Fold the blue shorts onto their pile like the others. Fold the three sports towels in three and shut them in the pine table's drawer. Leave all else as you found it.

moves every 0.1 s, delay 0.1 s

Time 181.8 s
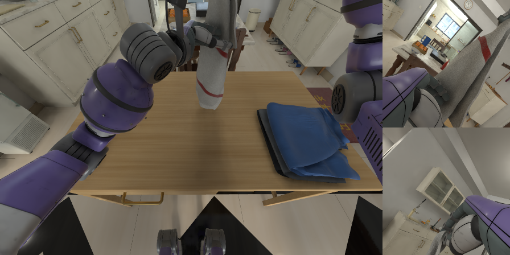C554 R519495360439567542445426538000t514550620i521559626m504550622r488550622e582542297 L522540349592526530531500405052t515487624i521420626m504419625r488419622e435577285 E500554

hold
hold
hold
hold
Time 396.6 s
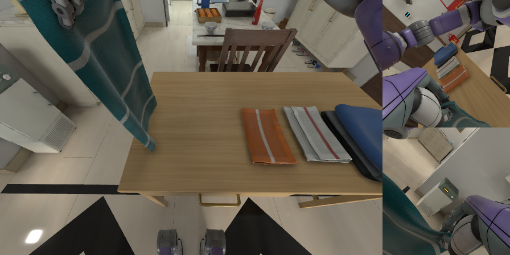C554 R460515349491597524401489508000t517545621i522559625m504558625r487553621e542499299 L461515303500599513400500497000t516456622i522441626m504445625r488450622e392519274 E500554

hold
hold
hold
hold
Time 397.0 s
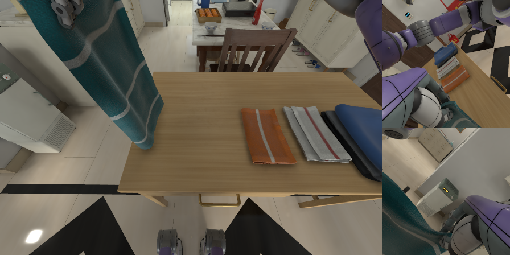C554 R460515349491597524401489508000t517545621i522559625m504558625r487553621e542499299 L461515303500599513400500497000t516456622i522441626m504445625r488450622e392519274 E500554

hold
hold
hold
hold
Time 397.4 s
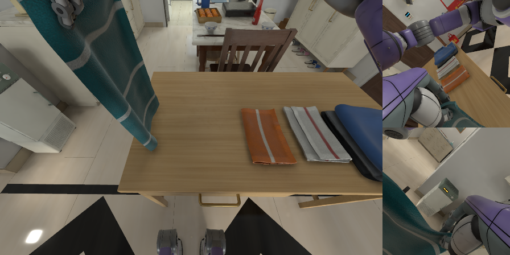C554 R460515349491597524401489508000t517545621i522559625m504558625r487553621e542499299 L461515303500599513400500497000t516456622i522441626m504445625r488450622e392519274 E500554

hold
hold
hold
hold
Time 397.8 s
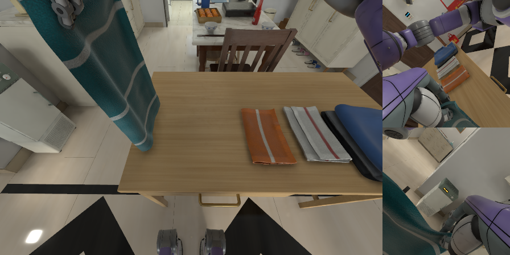C554 R460515349491597524401489508000t517545621i522559625m504558625r487553621e542500299 L461515303500599513400500497000t516456622i522441626m504445625r488450622e392519274 E500554

hold
hold
hold
hold
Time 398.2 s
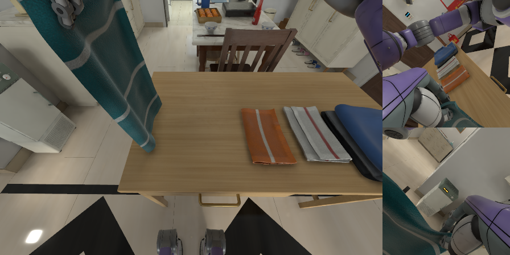C554 R460515349491597524401489508000t517545621i522559625m504558625r487553621e542500299 L461515303500599513400500497000t516456622i522441626m504445625r488450622e392519274 E500554

hold
hold
hold
hold
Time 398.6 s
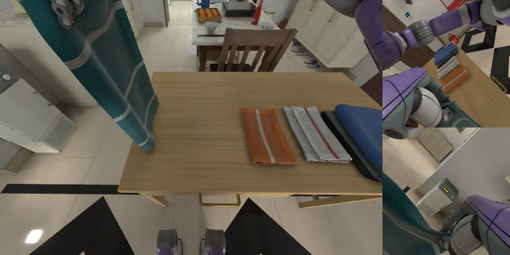C554 R460515349491597524401489508000t517545621i522559625m504558625r487553621e542500299 L461515303500599513400500497000t516456622i522441626m504445625r488450622e392519274 E500554

hold
hold
hold
hold
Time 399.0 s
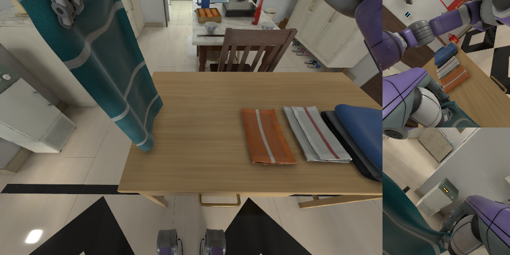C554 R460515349491597524401489508000t517545621i522559625m504558625r487553621e542500299 L461515303500599513400500497000t516456622i522441626m504445625r488450622e392519274 E500554

hold
hold
hold
hold
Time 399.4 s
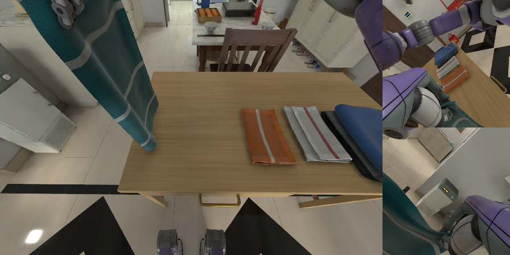C554 R460515349491597524401489508000t517545621i522559625m504558625r487553621e542500299 L461515303500599513400500497000t516456622i522441626m504445625r488450622e392519274 E500554

hold
hold
hold
hold
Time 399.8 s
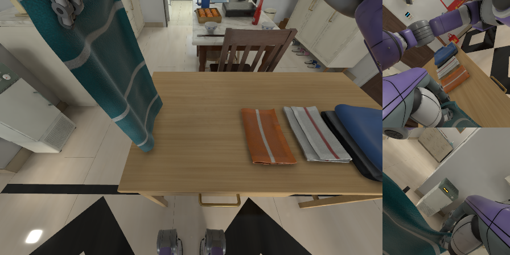C554 R460515349491597524401489508000t517545621i522559625m504558625r487553621e542500299 L461515303500599513400500497000t516456622i522441626m504445625r488450622e392519274 E500554

hold
hold
hold
hold
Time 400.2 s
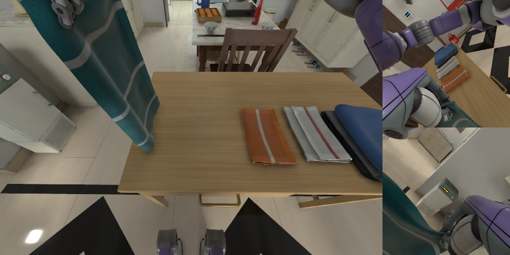C554 R460515349491597524401489508000t517545621i522559625m504558625r487553621e542500299 L461515303500599513400500497000t516456622i522441626m504445625r488450622e392519274 E500554

hold
hold
hold
hold
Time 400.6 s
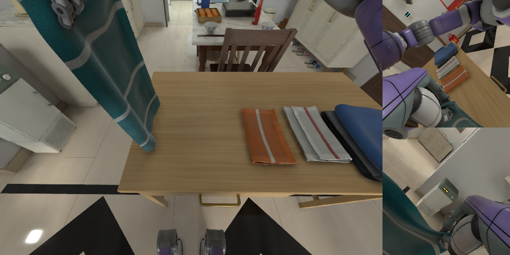C554 R460515349491597524401489508000t517545621i522559625m504558625r487553621e542500299 L461515303500599513400500497000t516456622i522441626m504445625r488450622e392519274 E500554

hold
hold
R508504500500500502500 L506504500500500501500
R517508501499500503500e525506504 L514509500500501502500
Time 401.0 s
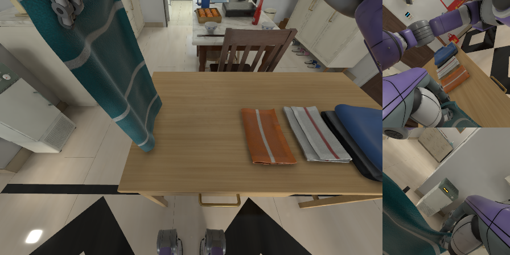C554 R460515349491597524401489508000t517545621i522559625m504558625r487553621e542500299 L461515303500599513400500497000t516456622i522441626m504445625r488450622e392519274 E500554

R527514502499499504500e538512504 L524515500500501504500
R532518501498498505500 L530518499500500504500
R534521500498498505500 L531520499500500504500
R533521500497498504500 L531521500499500504500
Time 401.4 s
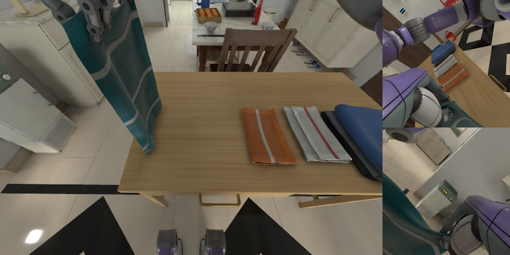C554 R469520350486596522402484507000t517545621i522559625m504558625r487553621e556504301 L469520303495599513400495498000t516456622i522441626m504445625r488450622e396519278 E500554

R532523500497499503500 L531523500499500504500
R531524501497499503500 L532524500499500504500
R531524501497499503500e531519495 L532524500499500504500e520500517
R531525501497498502500 L532524500499500504500e521500516
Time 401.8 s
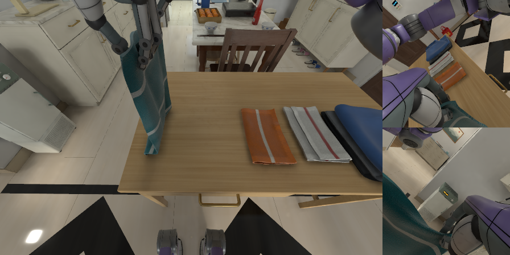C554 R480528350481596519402479506000t517545621i522559625m504558625r487553621e570514301 L480528303490599512401490498000t515456622i522442626m504445625r488450622e403520286 E500554

R531525500497499502500 L530524500499499504500
R531525500497499502500 L531525500499499503500
R531524500498499502500 L531524500499500503500
R530524500498499501500 L531524500499500503500
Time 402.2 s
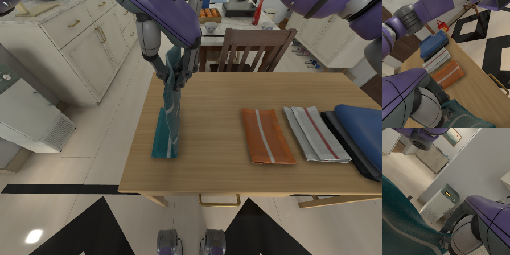C554 R494540350476596515403475505000t517545621i522559625m504558625r487553621e582522298 L494540303483598510401484497000t515455622i522442626m504445625r488450622e413521293 E500554

R531525500498499501500 L531524500498500503500
R531524501497498501500 L531524500498500502500
R530524501497498501500e517512490 L531524500499500502500
R530524501497499501500 L531524500499500502500e527505510
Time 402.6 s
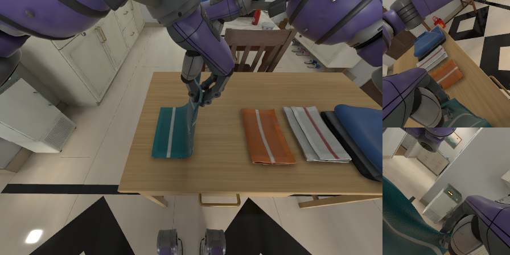C554 R507550350474596511404474504000t517545621i522559625m504558625r487553621e590530294 L506550303479598507402479498000t515455622i522442626m504445625r488450622e424524299 E500554

R530524500 L530524500499500502500
R531525500498499500500 L531524500499500502500
R530526500497499500500 L530526500499500502500
R529526501497499501500 L529526501499500502500
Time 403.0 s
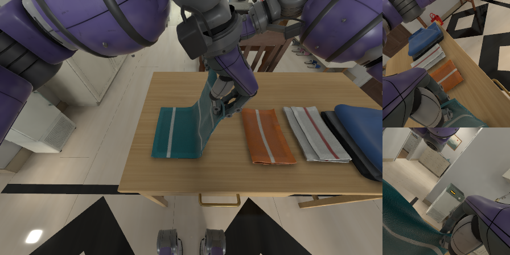C554 R519560350473596508404473503000t517545621i522559625m504558625r487553621e596534289 L519559303476597505403476498000t515455622i522442626m504445625r488450622e436526303 E500554

R529526500498499501500 L529526500499500501500
R528526500498499500500 L528526500499500500500
R528527500498499499500 L528527500498500500500
R526527501498499500500 L527527500
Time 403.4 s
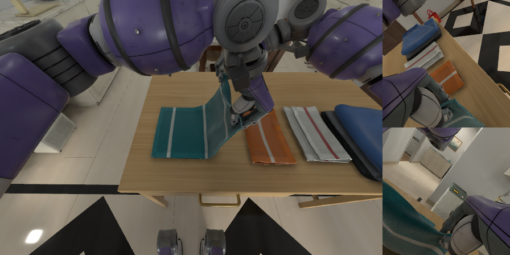C554 R531570350472596504404472503000t517545621i522559625m504558625r487553621e600540285 L531570303474596503404474499000t515455622i522442626m504445625r488450622e448531304 E500554

R527529500498499500500 L527529500499500499500
R526527500498500500500 L525527500499500499500e521513498
R521523500 L520523500e518510498
R514516501499500500500 L514515500e513504499
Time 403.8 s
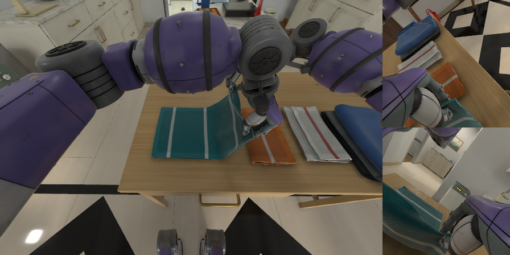C554 R542582350472596502404472503000t517545621i522559625m504558625r487553621e602545283 L542582303474597501403474499000t515455622i522442626m504445625r488450622e457537304 E500554

R507509500 L507508500e506504499
Le502501500
L500500500
hold
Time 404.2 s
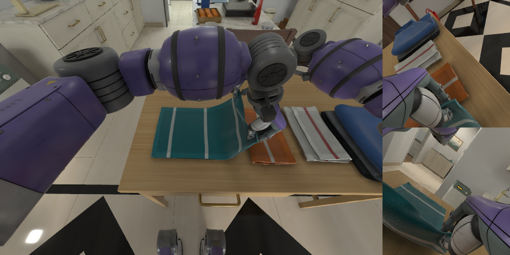C554 R546586350472596501404472503000t517545621i522559625m504558625r487553621e602546282 L546586303474597501403474499000t515455622i522442626m504445625r488450622e461539304 E500554

hold
hold
R499500500500500499500 L499500500
R495501501500499496500e497494504 L494501501499500497500
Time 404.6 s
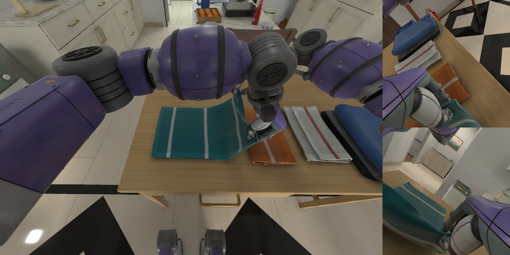C554 R546586350472596501404472503000t517545621i522559625m504558625r487553621e602546282 L546585303474597501403474499000t515455622i522442626m504445625r488450622e461539304 E500554

R489502503500499493500e494491507 L488502502499500493500
R483504504500500488500 L481503503499500488500
R478505504499500485500 L475505503499501485500
R476506504500500484500 L473507503499501485500
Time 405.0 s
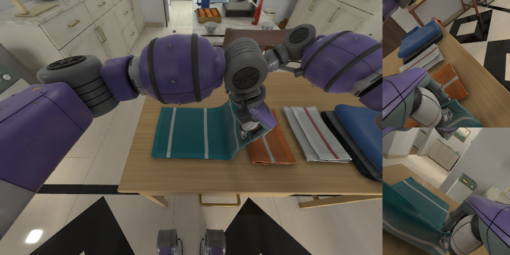C554 R541587351484599500401484502000t517545621i522559625m504558625r487553621e600544285 L540587303486599500401486499000t515455622i522442626m504445625r488450622e452542304 E500554

R475508504500500485500 L472508503500500485500
R475509503500500485500 L473509502500500485500
R476510502500500486500 L474511502500500486500
R477512501500500486500 L475513502500500487500
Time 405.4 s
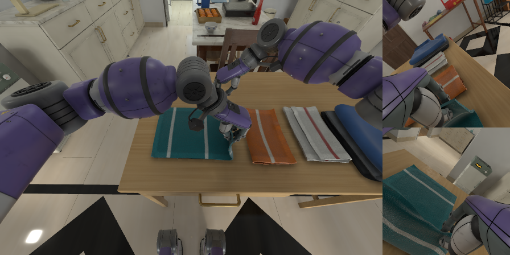C554 R533590352503600500400503502000t517545621i522559625m504558625r487553621e592540291 L531589304505600500400505500000t515455622i522442626m504445625r488450622e432552298 E500554

R479513501500500488500 L476514502500500488500
R480515501500500489500 L478516501500500489500
R481516501500500490500e477497511 L479518501499500490500
R482519501500500491500 L480521501499500490500
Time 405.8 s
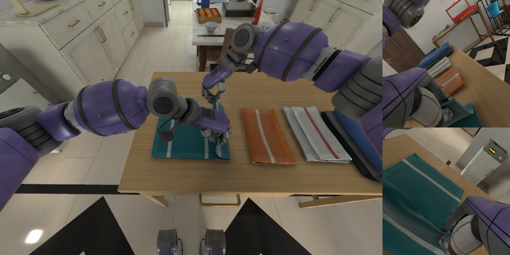C554 R524596353522597500403522502000t517545621i522559625m504558625r487553621e583539297 L521596305524597500403524500000t515455622i522441626m504445625r488450622e417559288 E500554

R483519501501500491500 L482521501500500490500e479511478
R487517501501500493500 L486518500500500492500
R492511501500500495500 L491512500500500495500
R497507500 L495507501
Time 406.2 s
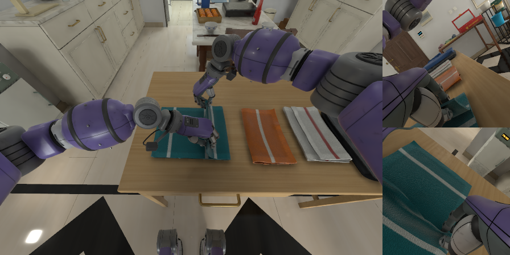C554 R519603353533594500406533502000t517545621i522559625m504558624r487553621e574539300 L515603305536593500407536500000t515455622i522441626m504445625r488450622e408564279 E500554

hold
hold
L501500499500500500500
Rt504531482i498477490m501489495
Rt503525487i498480492m501491496 Lt504475487i498522491m500509496r500499500
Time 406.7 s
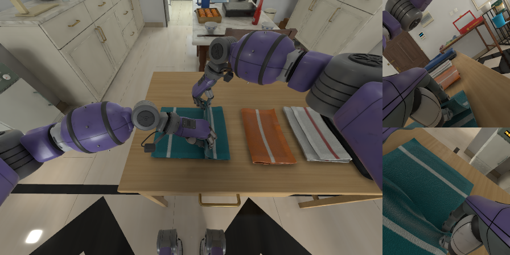C554 R518604353534594500406534502000t517545621i522559625m504558624r487553621e572540301 L514604306537593500407537500000t515455622i522441626m504445625r488450622e407565278 E500554

R500501500500499501500t502523489i499482493m501492497 L500500500500501502500t501494498i499510497m500502499r500494500
R500501500500499502500t502515493i500486495m500494498r500501500 L501501500500501503500t500509502i499500499m500496500r500492500
R500502500500499503500t499501499i499494498m500498499r500504500 L501502500500500504500t500509502i500501499m500497500
R500502500500500503500t498488502i499502500m500504500r500509500 L501502500500500504500t500514502i500496499m500493500r500492500
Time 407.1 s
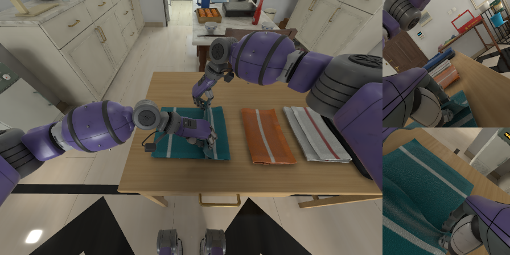C554 R518604353533594500406533501000t517544622i522559626m504558625r487553621e572540301 L515604305535594500406535501000t515457622i521442626m504443625r488445622e408565279 E500554

R501502500500500503500t498489502i500501499m500502500r500506500 L500502500500500504500t500509502i500497500m500497501r500496500
R501501500500499504500t499484502i500507499m500508500r500509500 L500502500500500505500t500508500i500493500m500493500r500493500
R500502500500499506500t499493501i500503500m500502500r500503500 L500502500500500507500t500502500i500497500m500498500r500497500
R499502500500500508500t500492500i500507500m500507500r500507500 L500501500500501509500t500505500i500493500m500493500r500493500
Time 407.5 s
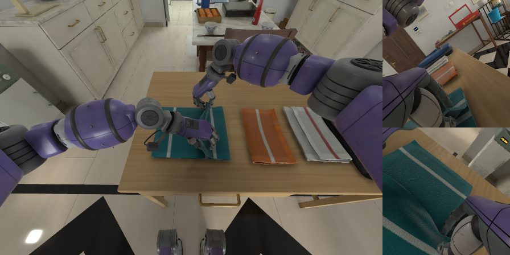C554 R518605353529596500404529501013t515533624i521561625m504562625r487562621e574542300 L514605305529596500404529500017t515470625i521439625m504438625r488438622e409564280 E500554

R498503500499500509500t500498500i500503500m500502500r500503500 L498502500500501509500t500502500i500497500m500498500r500498500
R496502500499500510500t500493500i500508500m500508500r500508500 L496502500500500510500t500507500i500493500m500493500r500493500
R494502500500500510500t500498500i500503500m500502500r500503500 L494502500500500510500t500502500i500498500m500498500r500498500
R493502500501500509500t500493500i500507500m500507500r500507500 L493501500501500509500t500507500i500493500m500493500r500493500
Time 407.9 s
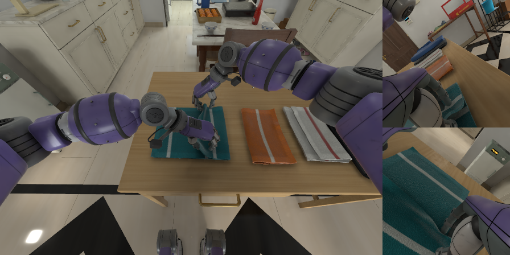C554 R517606353517599499401517500027t515526624i521568625m504567625r487568621e576545298 L513606305517599499401517501026t515474624i521433625m504433625r488432622e411561284 E500554

R492502500500500507500t500498500i500502500m500502500r500502500 L491501501501500507500t500502500i500498500m500498500r500498500
R488501500500500506500t500495500i500505500m500505500r500505500 L488501500500500505500t500505500i500495500m500495500r500495500
R484501500500500504500t500498500i500502500r500502500 L484501500500500504500t500502500i500498500m500498500r500498500
R479501500500500503500t500497500i500503500m500503500r500503500 L480501500500500503500t500504500i500497500m500497500r500496500
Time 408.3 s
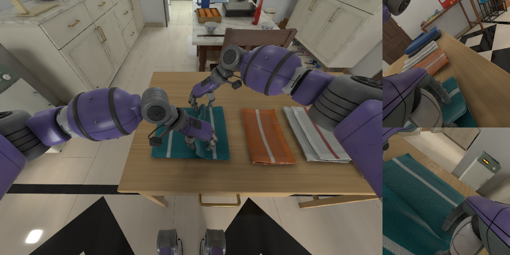C554 R513607353506600500400506500037t515521624i521573625m504573625r487573622e577548298 L509607305507600500400507501036t515479624i521427625m504427625r487427622e412559285 E500554

R477500501500500502500t500497500i500502500m500502500r501502500e485500505 L477501500500500503500r500498500
R476501500500500503500m500502500e485499505 L475501500500500503500t500503500i500498500m500498500r500498500
R475500500i500502500m500502500r500502500 L475500500500500503500i500498500m500498500r500498500
R477500500500500502500 L478499500
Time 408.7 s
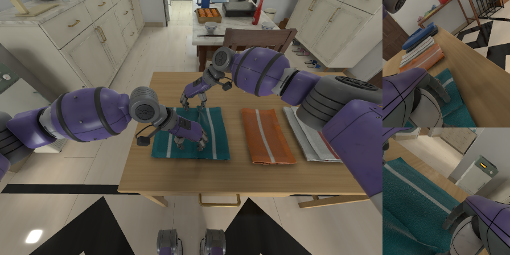C554 R503607353502600500400502500044t514517624i521576625m504576625r488577622e571549299 L500607305502600500400502501043t515482624i521424625m504424625r487423622e406557282 E500554

R478498501t501499500 L478498500t500501500
R480496502 L479496500
R480493502 L481494500
R484493502 L485494499
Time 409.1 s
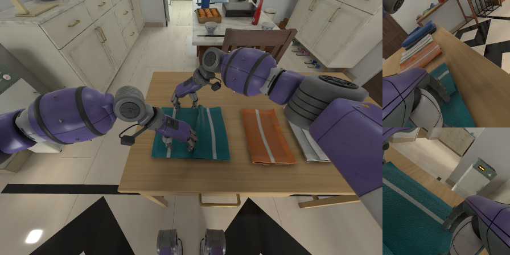C554 R494607353500600500400500500046t515516624i521577625m504577625r487578622e565549301 L491607305501600500400501501046t515484624i521423625m504423625r487422622e400554277 E500554

R489495501 L489495499
hold
hold
L500500500
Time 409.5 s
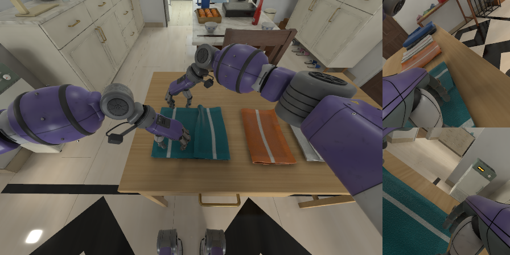C554 R489605354500600500400500500046t515516624i521577625m504577625r487578622e561548302 L486605305501600500400501501046t515484624i521423625m504423625r487422622e396552274 E500554

hold
R501499500
R506497500
R512494500
R520493499
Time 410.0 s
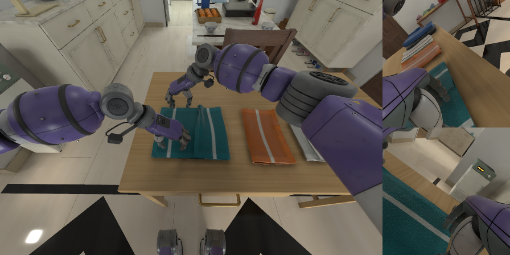C554 R490604354500600500400500500046t515516624i521577625m504577625r487578622e562548302 L486605305501600500400501501046t515484624i521423625m504423625r487422622e396552274 E500554

R525492498500500501500t500499500i500501500m500501500r500501500
R529495498e526496495
R530498499m500501500r500502500 Le500496502
R530501499t500499500m500501500r500501500
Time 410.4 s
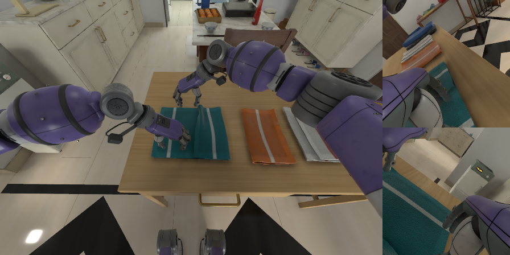C554 R498602353499600500400499500047t515516624i521578625m504578625r487578622e570547300 L486605305501600500400501501046t515484624i521423625m504423625r487422622e396552274 E500554

R527501498500500500500t500499500i500501500
R523502499
R517502499
R508502500
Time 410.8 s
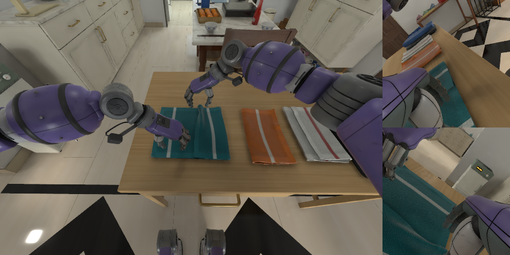C554 R511602353499600500400499501049t515515624i521579625m504579625r487579622e579547297 L486605305501600500400501501046t515484624i521423625m504423625r487422622e396551275 E500554

hold
R500500500
hold
R500501500t500501500r500499500
R500506501t500505500i500498500m500499500
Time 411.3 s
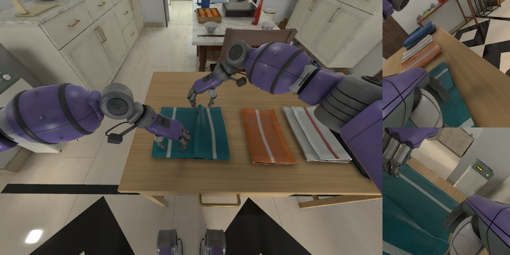C554 R513602353499600500400499500049t515515624i521579625m504579625r487579622e580547297 L486605305501600500400501501046t515484624i521423625m504423625r487422622e396551275 E500554

R500512502t500502500m500498500r500498500
R501517503t500506500i500497500r500497500
R501517503500500499500t501520496i499489499m500494499
R500511502t500502500i500499500m500499500
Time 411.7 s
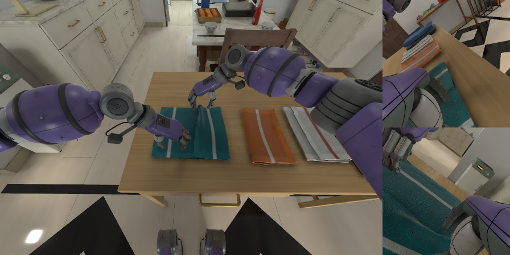C554 R513606353499600500400499500044t515518624i521577625m504577625r487578622e578550296 L486605305501600500400501501046t515484624i521423625m504423625r487422622e396551275 E500554

Rt500496500i500501500m500499500
Rt499489502i500504501
Rt500498501i500498501m500498501r500497500
Rt500504500i500498500m500499500
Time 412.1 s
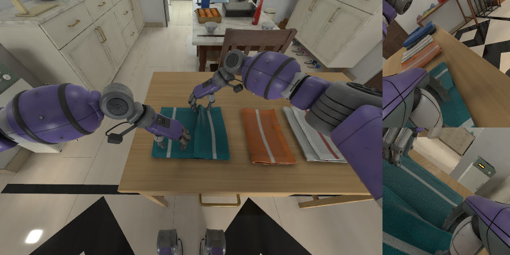C554 R513609354500600500400500501040t515521624i521575625m504575625r487576622e577551297 L486605305501600500400501501046t515484624i521423625m504423625r487422622e396551275 E500554

Rt501518496i500491498m500495499r500497500
Rt500504499i500497499m500498499
Rt500499500i500499500m500498500r500497500
Rt500495502m500501501r500495500
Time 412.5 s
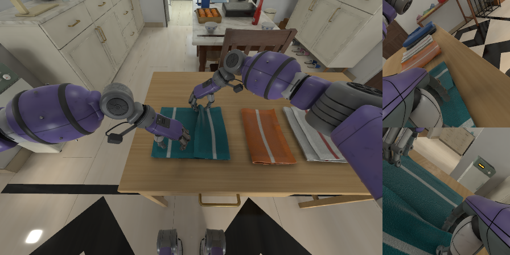C554 R513609354500600500400500501024t516531622i521568624m504572625r487573622e577551297 L486605305501600500400501501046t515484624i521423625m504423625r487422622e396551275 E500554

Rt501509498i500495499m500498499r500495500
Rt500499501i500499501m500497501r500499500
Rt501510498i500495499m500496499r500497500
Rt499493502i500502501m500500501r500501500
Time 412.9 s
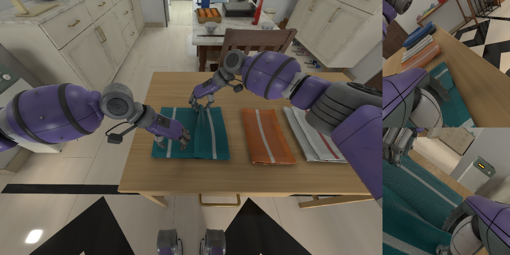C554 R513609354500600500400500501022t516531623i521567624m504570625r487568622e577551297 L486605305501600500400501501046t515484624i521423625m504423625r487422622e396551275 E500554

Rt500502500i500498500m500499500r500498500
Rt501511497i500493499m500496499r500496500
Rt500499500i500498500m500496500r500498500
Rt500508498i500496499m500497499r500496500
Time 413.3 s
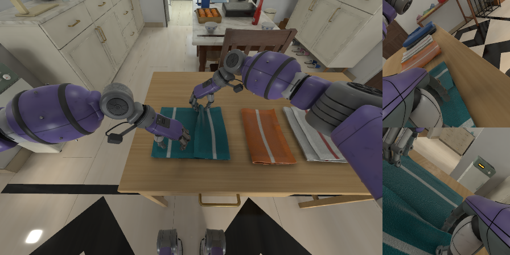C554 R513609354500600500400500501020t516532623i521565625m504568625r487566622e577551297 L486605305501600500400501501046t515484624i521423625m504423625r487422622e396551275 E500554

Rt501511496i500494498m500496499r500497500
Rt503527489i499485495m500493497
Rt504532482i499481492m500490496
Rt504529484i499482493m500491497r500498500
